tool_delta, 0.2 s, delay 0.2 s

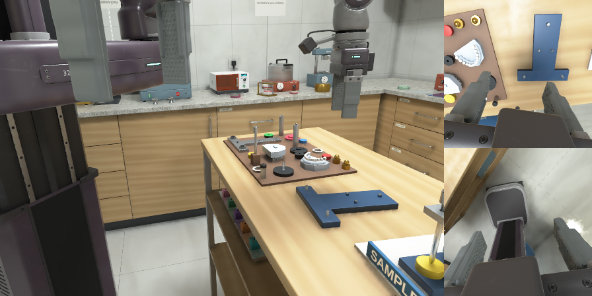R -69 22 255, 0 100 0, -44 0 -90, 94. L 257 134 622, 0 100 -1, -11 -1 -99, 73. Base. Camera 1187, -1 33 95, 100 3 0

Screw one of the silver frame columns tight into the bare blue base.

R500500500500500500500 L483409523501500468487 B500500500
